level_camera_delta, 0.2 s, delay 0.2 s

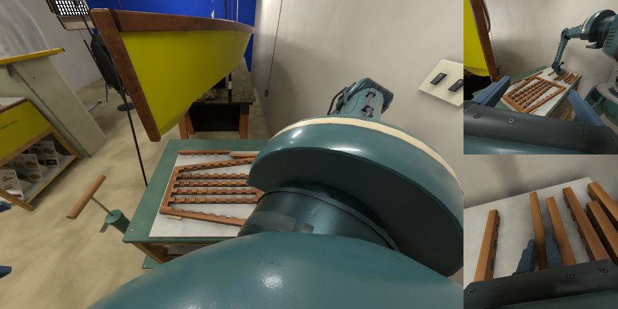R 359 570 377, 78 63 0, 0 0 -100, 19. L -391 277 90, 78 7 62, 60 21 -77, 110. Base. Head -53 43. Camera 612, 0 69 73, 100 0 0

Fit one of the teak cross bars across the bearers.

R489458501500492500481 L500500500 B500500500
